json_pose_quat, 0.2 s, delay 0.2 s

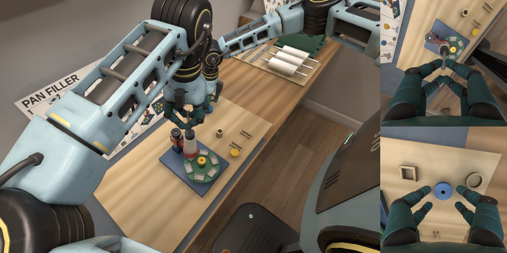R 529 -183 53, 0 0 -100, 13 -99 0, 45, tips 18 -31 131, 19 31 131, -19 31 131, -19 -31 131. L 409 64 267, 3 0 -100, -87 -50 -3, 2, tips 19 9 130, 19 -9 131, -19 -5 130, -19 5 130. Base. Camera 204 262 608, 43 -43 -79, -74 -67 -3
{"right": {"position": [0.529, -0.183, 0.053], "rotation": [0.002, -0.998, -0.066, -0.001], "gripper": 0.045, "thumb": [0.018, -0.031, 0.131], "index": [0.019, 0.031, 0.131], "middle": [-0.019, 0.031, 0.131], "ring": [-0.019, -0.031, 0.131]}, "left": {"position": [0.409, 0.064, 0.267], "rotation": [0.008, -0.866, 0.501, -0.011], "gripper": 0.002, "thumb": [0.019, 0.009, 0.130], "index": [0.019, -0.009, 0.131], "middle": [-0.019, -0.005, 0.130], "ring": [-0.019, 0.005, 0.130]}, "base": [0.000, 0.000, 0.000]}

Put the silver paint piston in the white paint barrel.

{"right": {"gripper": 0.046, "thumb": [0.018, -0.030, 0.131], "middle": [-0.019, 0.032, 0.131]}, "left": {"position": [0.409, 0.065, 0.257], "rotation": [0.007, -0.866, 0.501, -0.014], "gripper": 0.000, "thumb": [0.019, -0.006, 0.123], "index": [0.019, 0.016, 0.116], "middle": [-0.019, 0.014, 0.118], "ring": [-0.019, -0.015, 0.118]}}
